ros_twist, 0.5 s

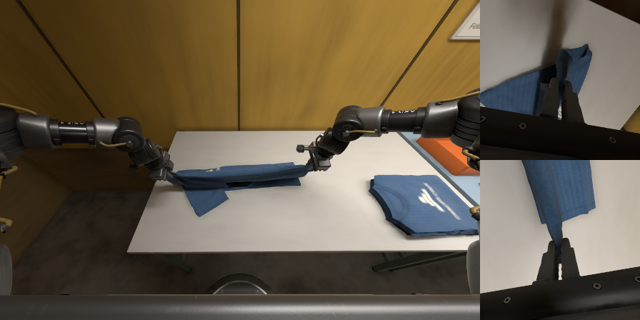R 589 -312 955, 28 0 -96, 96 5 28, 6. L 556 310 936, 28 0 -96, 96 5 28, 6. Base. Head 0 48. Camera 129 0 1507, 67 0 -74, 0 -100 0

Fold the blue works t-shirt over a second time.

right_twist: {linear: {x: -0.105, y: 0.001, z: -0.099}, angular: {x: 0.00, y: -0.16, z: -0.02}}
right_gripper: {position: 0.007}
left_twist: {linear: {x: -0.092, y: 0.001, z: -0.085}, angular: {x: 0.00, y: -0.15, z: -0.02}}
left_gripper: {position: 0.007}
cmd_vel: {linear: {x: 0.000, y: 0.000}, angular: {z: 0.000}}
head: {pan: 0.00, tilt: 0.00}
